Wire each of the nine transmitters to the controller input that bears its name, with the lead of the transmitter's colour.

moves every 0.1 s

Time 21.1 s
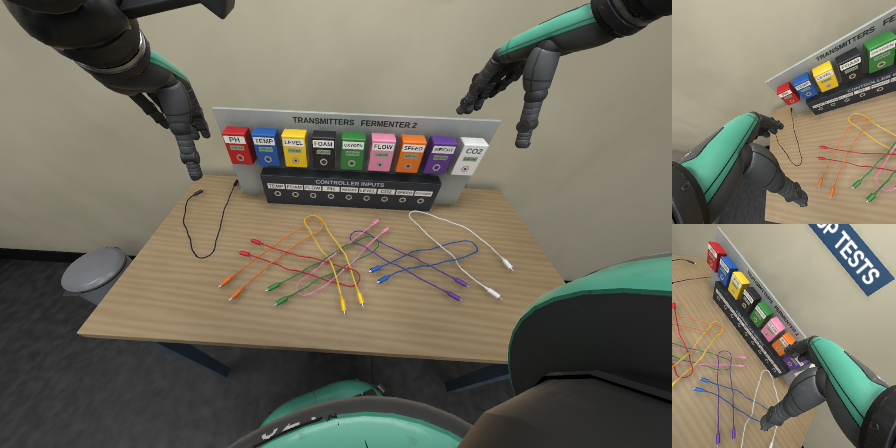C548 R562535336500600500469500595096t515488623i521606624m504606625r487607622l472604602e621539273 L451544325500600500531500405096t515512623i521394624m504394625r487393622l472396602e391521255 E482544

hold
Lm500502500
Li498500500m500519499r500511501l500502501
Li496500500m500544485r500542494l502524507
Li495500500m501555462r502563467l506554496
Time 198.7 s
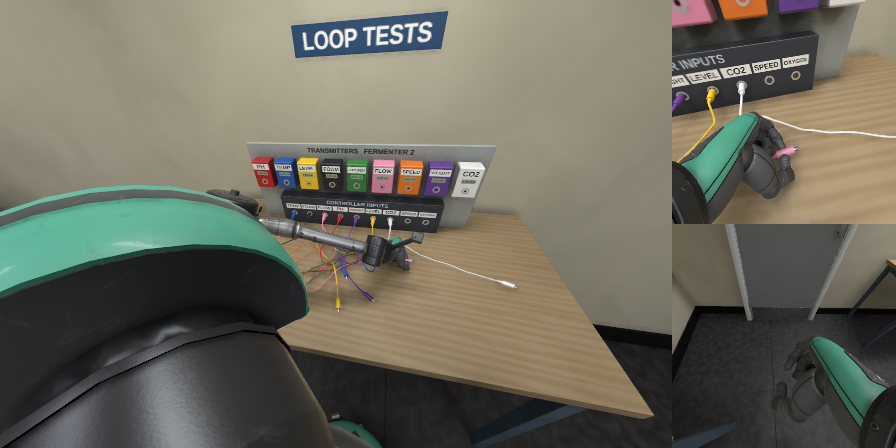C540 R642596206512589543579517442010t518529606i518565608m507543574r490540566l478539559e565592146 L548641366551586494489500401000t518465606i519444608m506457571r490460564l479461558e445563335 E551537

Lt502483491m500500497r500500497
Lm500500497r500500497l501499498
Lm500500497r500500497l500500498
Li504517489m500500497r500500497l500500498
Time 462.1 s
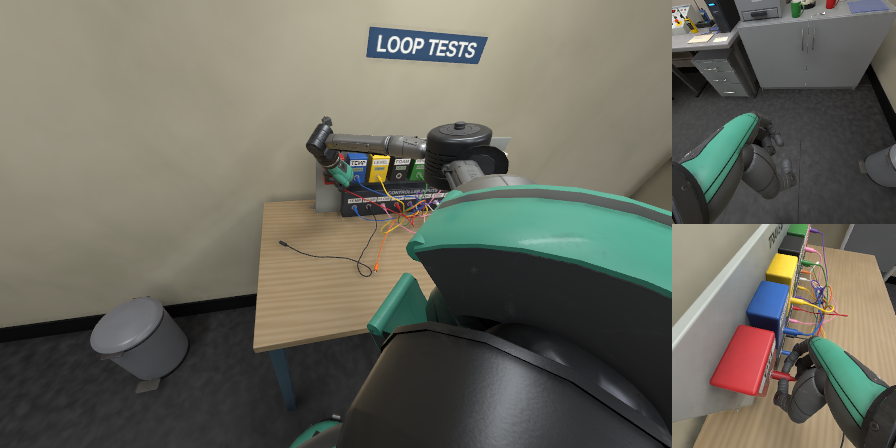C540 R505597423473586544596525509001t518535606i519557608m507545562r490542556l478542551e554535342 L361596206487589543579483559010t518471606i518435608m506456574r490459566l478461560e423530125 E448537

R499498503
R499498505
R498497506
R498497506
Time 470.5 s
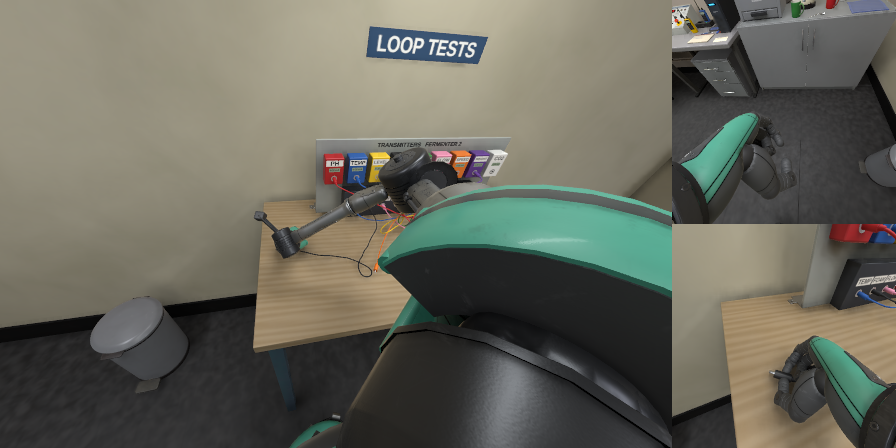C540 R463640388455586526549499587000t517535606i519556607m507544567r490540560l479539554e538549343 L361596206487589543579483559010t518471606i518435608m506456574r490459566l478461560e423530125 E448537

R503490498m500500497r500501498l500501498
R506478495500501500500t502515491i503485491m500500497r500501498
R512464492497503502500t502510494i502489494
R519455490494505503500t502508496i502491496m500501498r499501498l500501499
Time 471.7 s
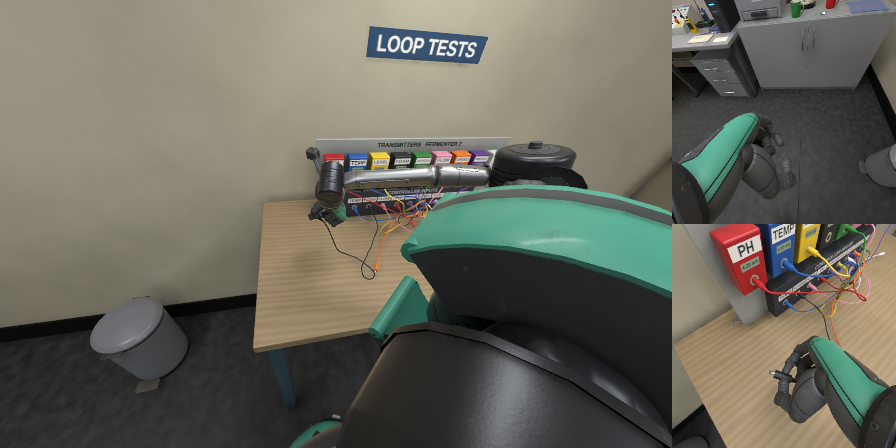C540 R495602381447583520574533559000t517535606i519556608m507545562r490543555l478542551e580538329 L361596206487589543579482559010t518471606i518435608m506456574r490459566l478461560e423530125 E448537

R550478501497518499500e527505475
R551480502499518496500e521505478
R550482505501518493500e516504482
R551485507502517491500
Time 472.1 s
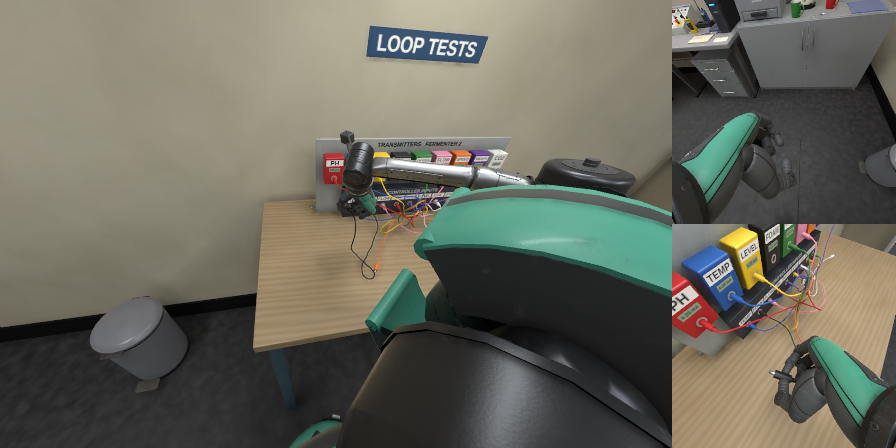C540 R514594381454584529586533540000t517535606i519556608m507545562r490543555l478542551e590540319 L361596206487589543579483559010t518471606i518435608m506456574r490459566l478461560e423530125 E448537

R551488510502516489500
R551489512501514489500
R551491515501512490500
R551493517500509492500e509502488
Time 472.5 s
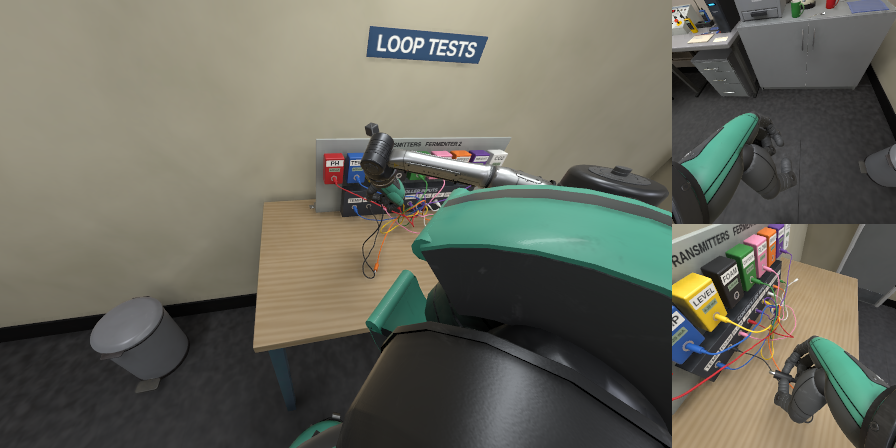C540 R539589387476589539596517520000t517535606i519556608m507545562r490543555l478542551e595539314 L361596206487589543579482559010t518471606i518435608m506456574r490459566l478461560e423530125 E448537

R551496520500505495500e510504485
R550498523t503513493i503488493e510503484
R548501528t502510495i502490495e508501487
R544503532t502512494i502489494e504500494
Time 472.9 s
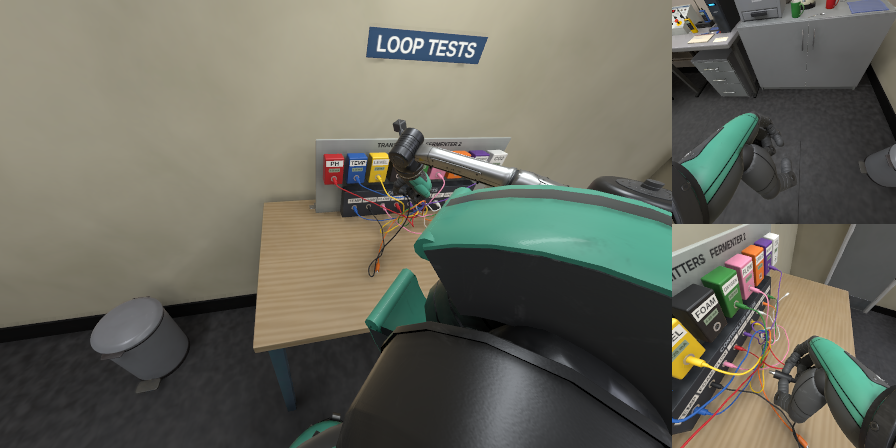C540 R560588397481590540598514515001t517535606i519556608m507545562r490543555l478542551e598541308 L361596206487589543579483559010t518471606i518435608m506456574r490459566l478461560e423530125 E448537

R537507538t502514493i503487492e497499505
R529509543t503516491i503485490e490498517
R516512542t503517490i503484489e485498523
R503511537e482497525
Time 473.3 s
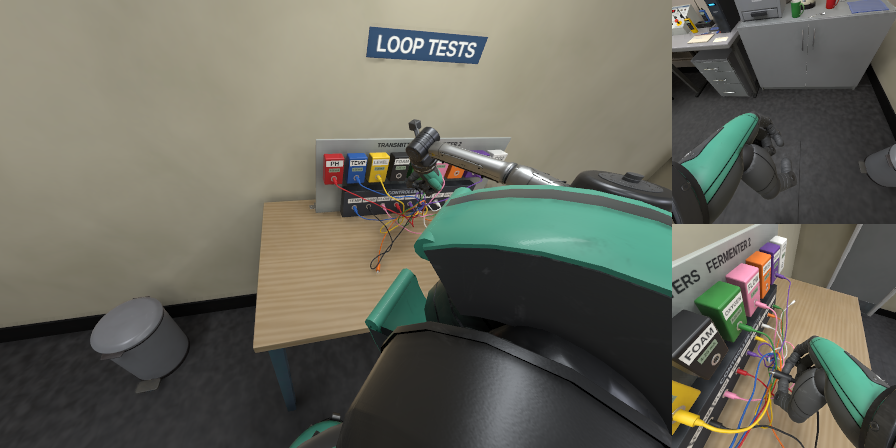C540 R572592413481590539598514515000t518535606i519556608m507545562r490543555l478542551e595540313 L361596206487589543579483559010t518471606i518435608m506456574r490459566l478461560e423530125 E448537

R495510528
R492507519
R493503510
Rt502515491i503486490
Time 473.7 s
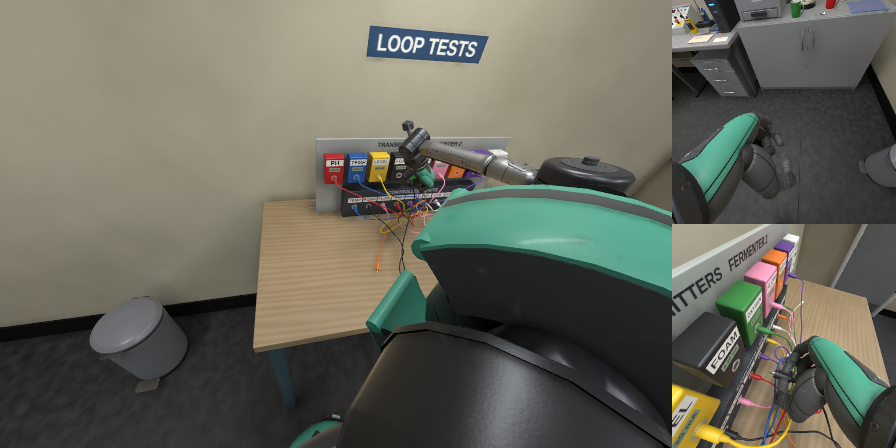C540 R571595421482590540598513515000t518535606i519556608m507545562r490543555l478542551e589539320 L361596206487589543579483559010t518471606i518435608m506456574r490459566l478461560e423530125 E448537

Rt501511495i502490494
Rt501507497i501493496
R499500501
R498501506
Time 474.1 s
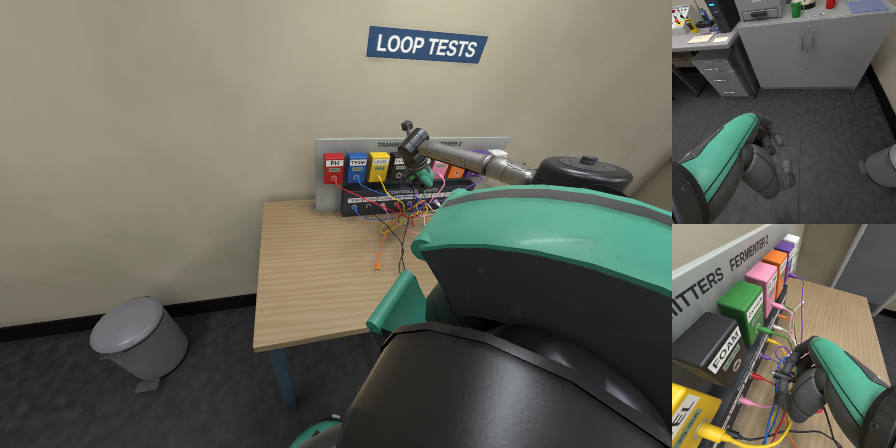C540 R570595422482590540598513515001t517535606i519556608m507545562r490543555l478542551e589539321 L361596206487589543579483559010t518471606i518435608m506456574r490459566l478461560e423530125 E448537

R496503512
R494503518
R494503520
R495503516
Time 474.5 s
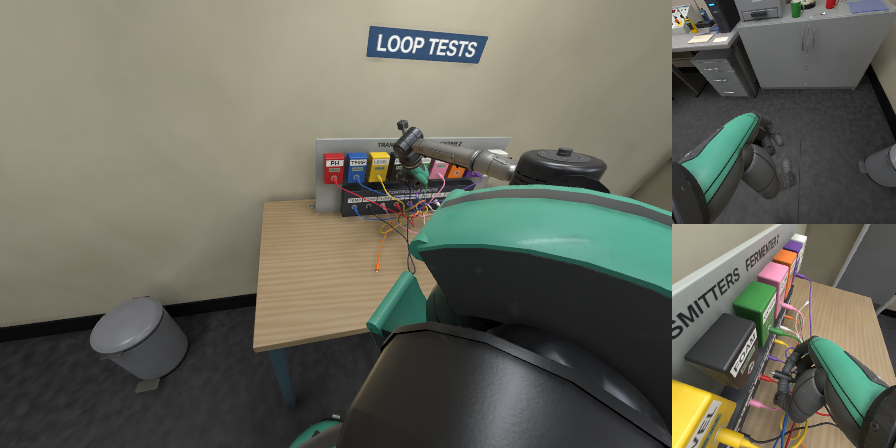C540 R568596428482590540598513515001t517535606i519556608m507545562r490543555l478542551e584538326 L361596206487589543579483559010t518471606i518435608m506456574r490459566l478461560e423530125 E448537

R496502510
R499500505
hold
hold
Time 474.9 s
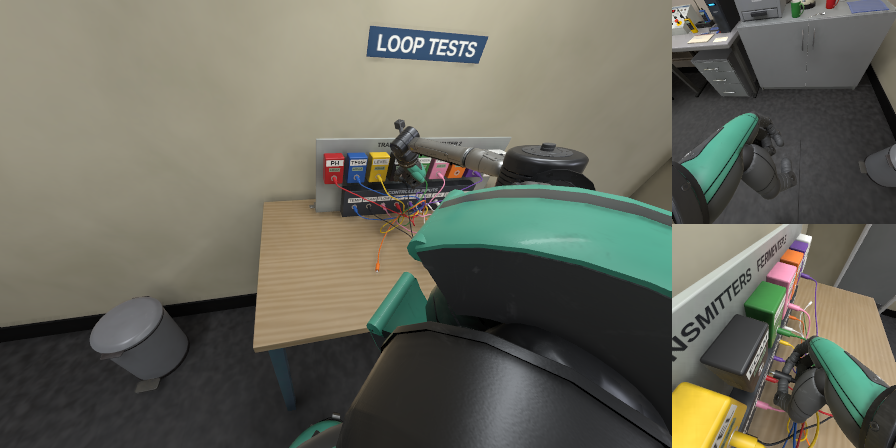C540 R567597431482590540598513515001t517535606i519556608m507545562r490543555l478542551e581538328 L361596206487589543579483559010t518471606i518435608m506456574r490459566l478461560e423530125 E448537

hold
R499501502
R499501504500501500500
R498501506500502500500
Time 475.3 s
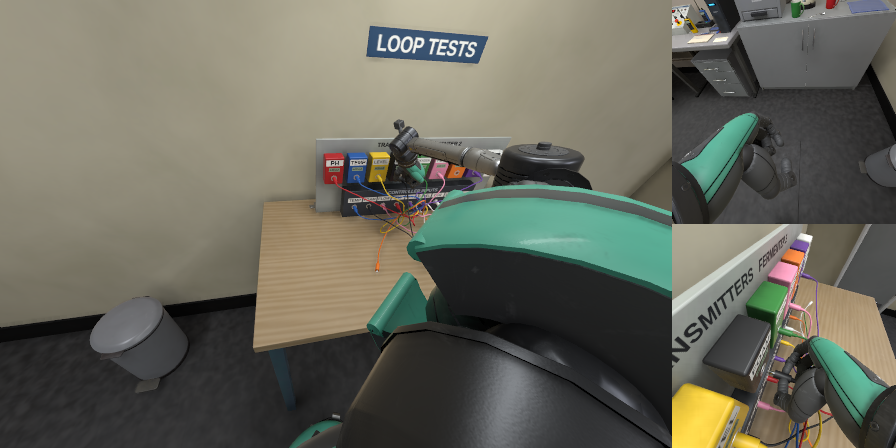C540 R567597432482590540598513515001t517535606i519556608m507545562r490543555l478542551e580538329 L361596206487589543579483559010t518471606i518435608m506456574r490459566l478461560e423530125 E448537

R498500506
R499500505
R499500505
R499500505
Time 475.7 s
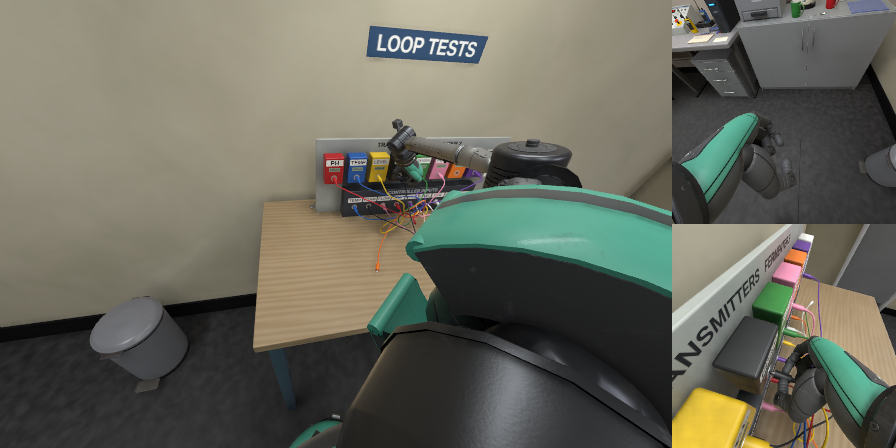C540 R567597434482590540598513514001t517535606i519556608m507545562r490543555l478542551e577537331 L361596206487589543579483559010t518471606i518435608m506456574r490459566l478461560e423530125 E448537

R499499505
R499499504t502509496i502491495
R499500503t502510495i502489494
Rt502512494i502488492
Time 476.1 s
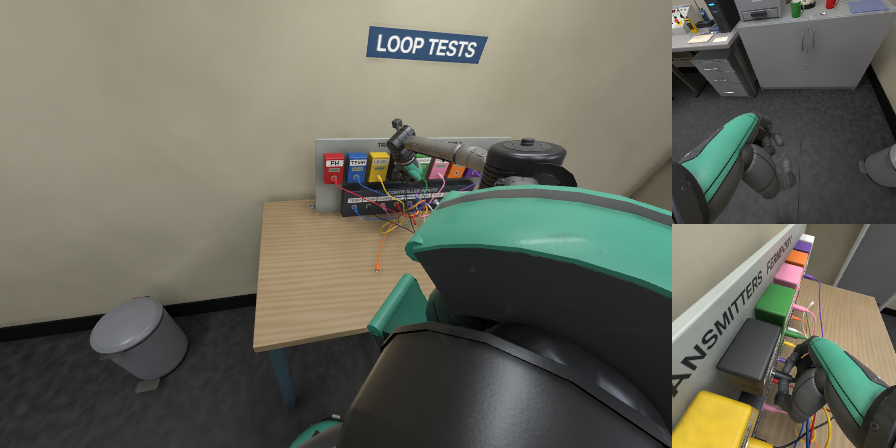C540 R567597435483590540598513514001t517535606i519556608m507545562r490543555l478542551e576537332 L361596206487589543579483559010t518471606i518435608m506456574r490459566l478461560e423530125 E448537

Rt502514493i503487491
Rt503515492i503485490
Rt503517491i501483489
Ri503484489
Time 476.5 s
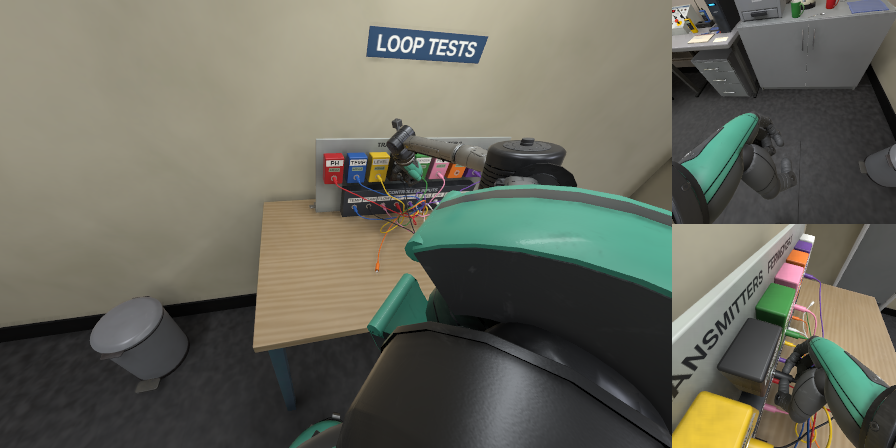C540 R567597435482590540598513514000t516535606i519556608m507545562r490543555l478542551e576537332 L361596206487589543579483559010t518471606i518435608m506456574r490459566l478461560e423530125 E448537

hold
hold
R499499502501500500500
R499497503503500500500
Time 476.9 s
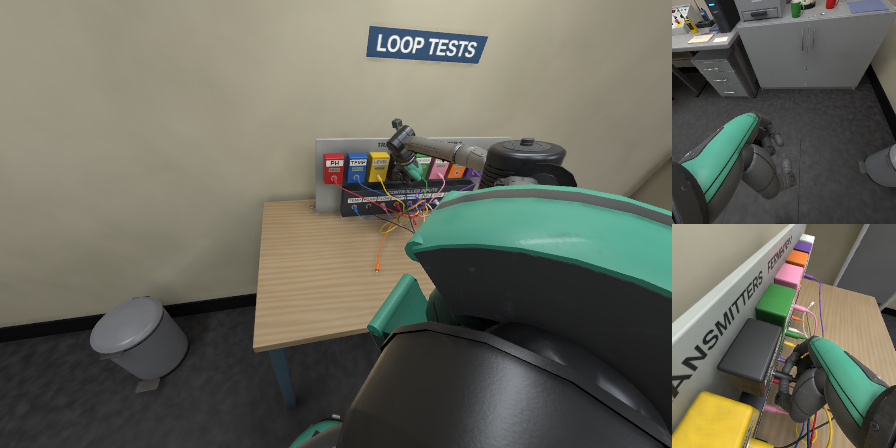C540 R567597436483589541598513513000t516535606i519556608m507545562r490543555l478542551e576537332 L361596206487589543579483559010t518471606i518435608m506456574r490459566l478461560e423530125 E448537

R499496504503500500500
R498496505502500500500
R497497506
R497497506
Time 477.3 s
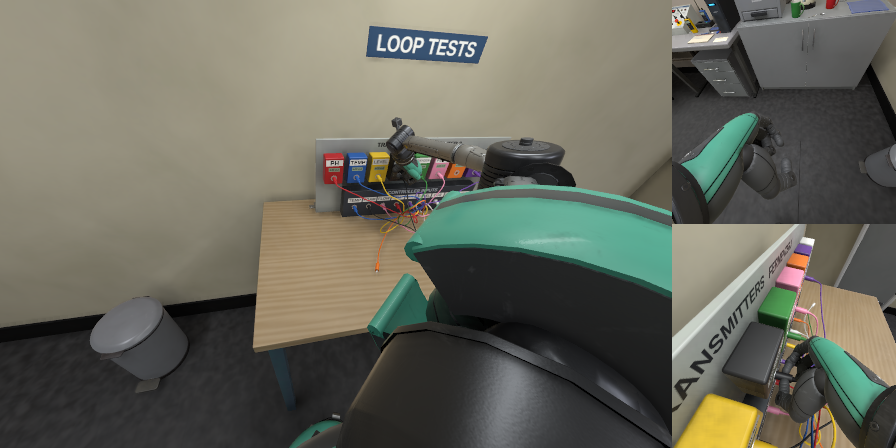C540 R566596437483589543598512513000t515535606i519556608m507545562r490543555l478542551e575537332 L361596206487589543579483559010t518471606i518435608m506456574r490459566l478461560e423530125 E448537

R497497505
R497496506
R497497506
hold
hold
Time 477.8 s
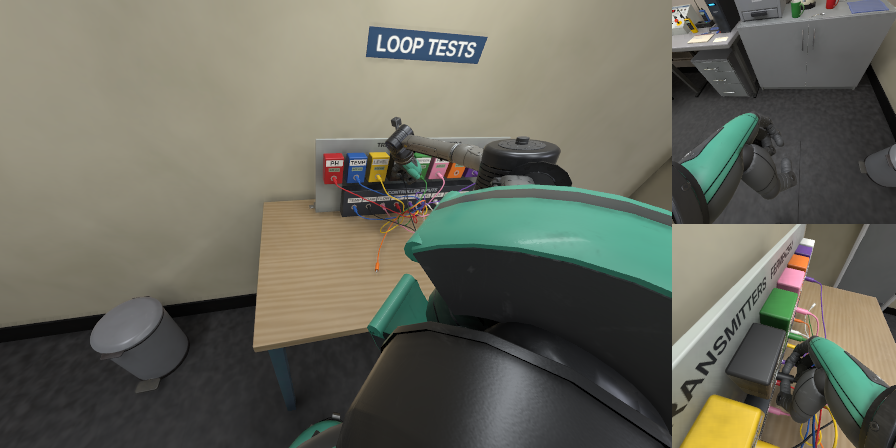C540 R566596438483589543598512513000t514536606i519557608m507545562r490543555l478542551e574537333 L361596206487589543579483559010t518471606i518435608m506456574r490459566l478461560e423530126 E448537

R499498501t507515491i504485489
R500499498t507511494i503488492
R501500497t506509496i502490494
R501499496t504507497i502492495
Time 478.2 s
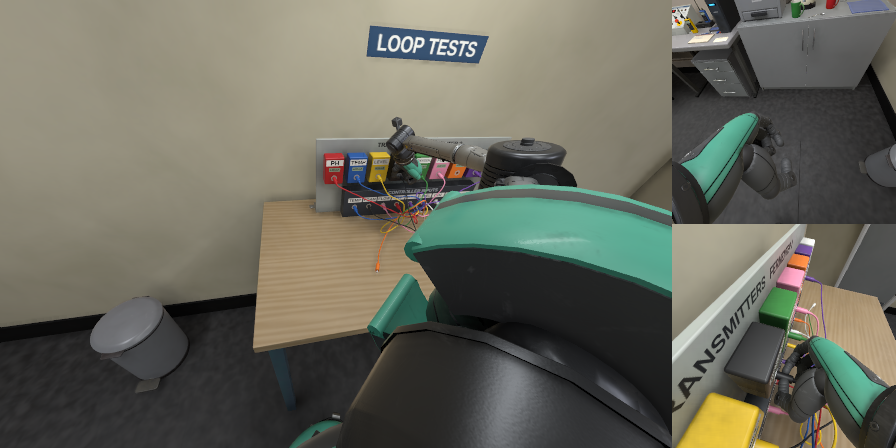C540 R566596437483588544598512514001t517535606i518556608m507545562r490543555l478542551e576537332 L361596206487589543579483559010t518471606i518435608m506456574r490459566l478461560e423530125 E448537

R501499495t502506498i501493496
R501499494t501504498i501495496
hold
R501499497t499504498i501495497
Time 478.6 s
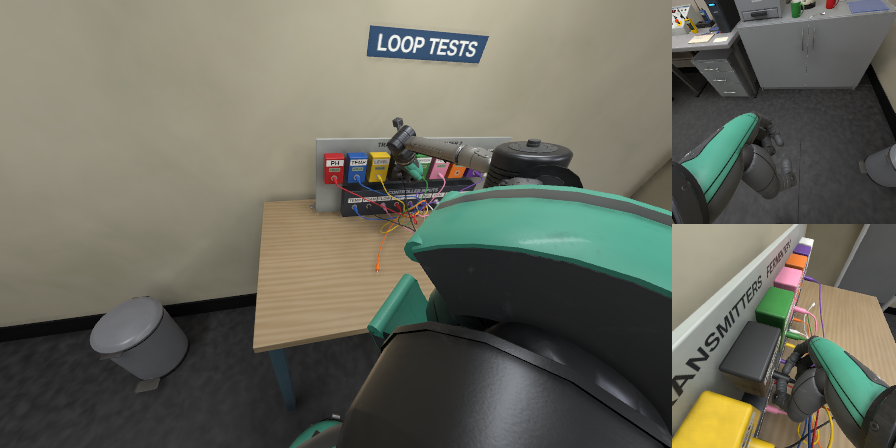C540 R567596435483588543598512514002t520534607i518556608m507545562r490543555l478542551e577537331 L361596206487589543579483559010t518471606i518435608m506456574r490459566l478461560e423530125 E448537

Ri501496497m500500501r500500501l500500501
Rt499503498
Rm500500502
Ri501496498r500500501l501500501
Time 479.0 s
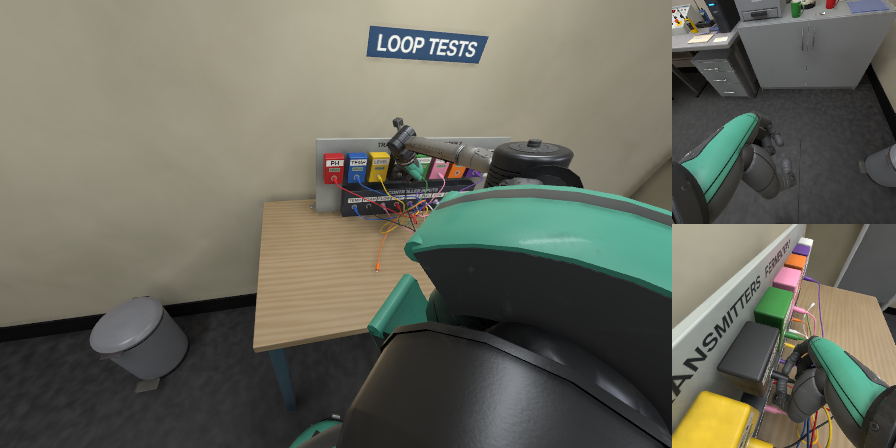C540 R567596435483588543598512514002t519534607i519556608m507545563r490543556l478542551e578537331 L361596206487589543579483559010t518471606i518435608m506456574r490459566l478461560e423530125 E448537

Rt499503499m500499502r500499501l501499501
Rt499502499i500498499
Rt500501500i500499500m500500499r500500499l499500500 L501498496501502499500
Rt500499500i500501500r500501499 L502497492502506498500
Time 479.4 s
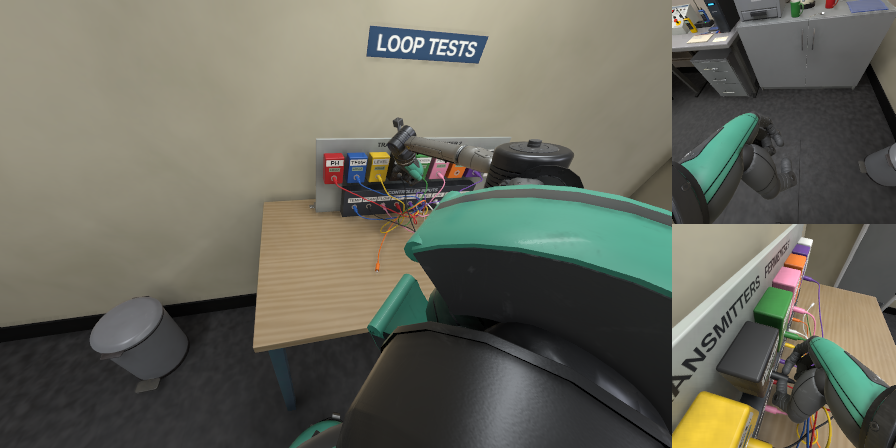C540 R567596435483588543598512514002t519534607i519556608m507544565r490542557l478541552e578537331 L361596205488589544579482558010t518471606i518435608m506456574r490459566l478461560e424529125 E448537

Rt500498500i500502500l500501499 L503498489503511496500
Rt500497500 L503500489504514493500
Rt500497500i499503500 L502501489505516492500
R500499499t499496500i499506500m500499504r500498503l500500501 L502502489505517492500
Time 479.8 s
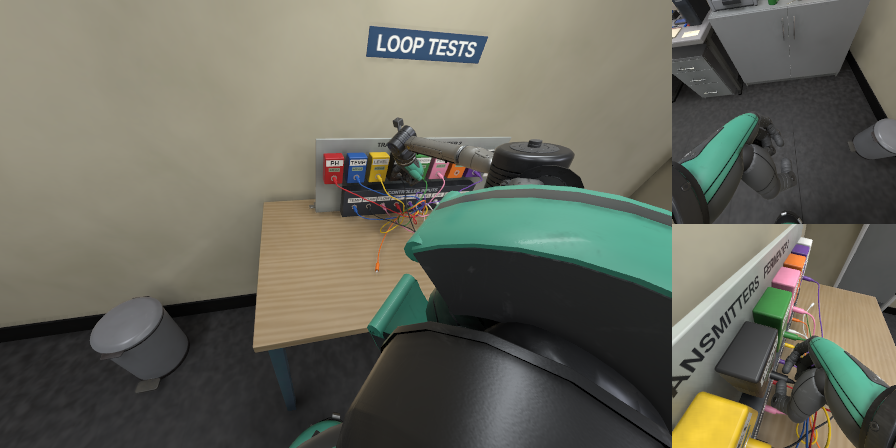C540 R567596435483588543598512514006t519531607i518559608m507545564r490543557l478542551e578537331 L363596201505587549587472542010t518471606i518435608m506456574r490459566l478461560e430524121 E448537

R500492493t499498500i499506500m500500506r500498504l501497503 L502503488504517493500
R498483485501499500500m500500506r500497504l501497504 L502503488503517493500
R490478473500494501500m500500506r500499505l501499505 L503503488503517493500
R481478464499489501500r500500504l500500504e528505474 L503504489502518493500t500502500i500499500
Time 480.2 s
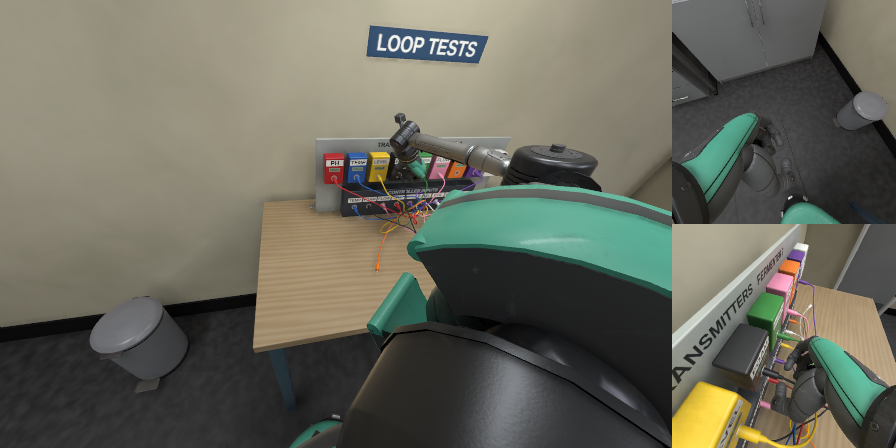C540 R565591429481588543598513517011t518529607i518565608m507544571r490540562l479539556e584538326 L365597196526583550590461518010t518471606i518435608m506456574r490459566l478461560e433522120 E448537

R472484461499485500500m500500503r500501503e525506475 L503504489502518493500
R465491463499483500500r500500502l500500502e520506478 L503505489501518493500
R460496465499481501500r500500502e515504482 L503505489501518494500
R459501466498481501500e511504486 L504505490500519494500
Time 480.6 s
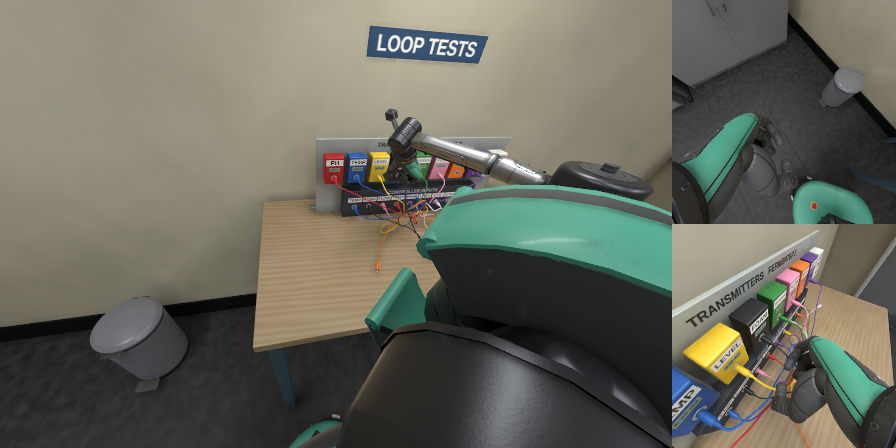C540 R552586413471588537591513539011t518529607i518565608m507544574r490540565l478539559e593540316 L367599191546578542587452494012t518472606i518434608m506456574r490459566l478461560e432525121 E448537

R458503467498481501500e508503490 L505505490500519495500
R457504468499482501500e505501493 L504505489500519496500
R457505469499482501500e503500496 L504505489500519497500
R457506470498482500500e502499499 L504506489500519497500
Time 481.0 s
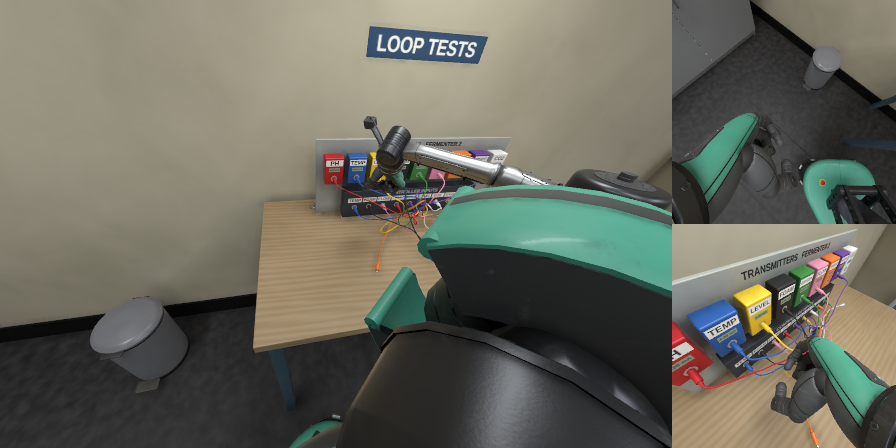C540 R533587400462589527578514561011t518529607i518565608m507544574r490540566l478539559e595541313 L369601186560575528579446471012t518472606i518434608m506456574r490459566l478461560e428528122 E448537

R458508470498482500500e499500502 L505506488500519498500
R457508471498483501500e497499505 L506506488500519499500
R457508471499483501500e496498507 L506506488500519500500
R457508472499483500500e492497510 L506506489500519500500
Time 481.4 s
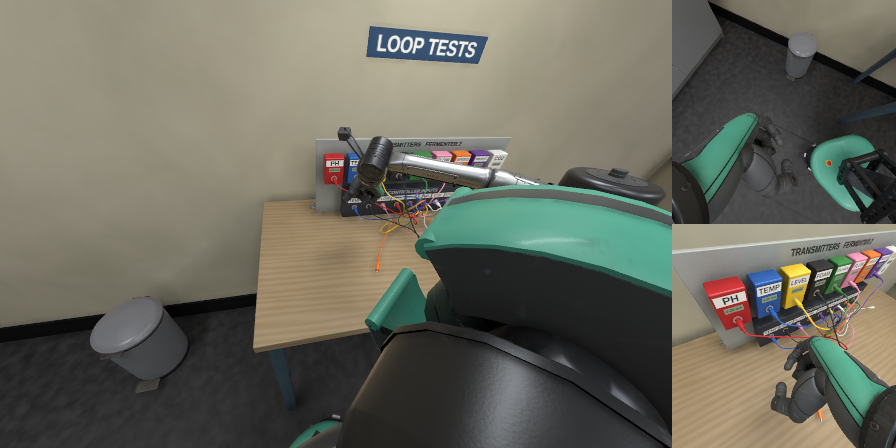C540 R515591387457589515560516578011t518529607i518565608m507544574r490540566l478539559e594540315 L372604181567573510567445451012t518472606i518434608m506456574r490459566l478461560e425530124 E448537

R457509472499484500500e489498513 L506506488501518501500
R457509473498485500500e487498514 L506506488502518502500
R462508476499487500500e486498515 L506505488503519502500
R468506480499491500500e486497515 L506505488504519502500
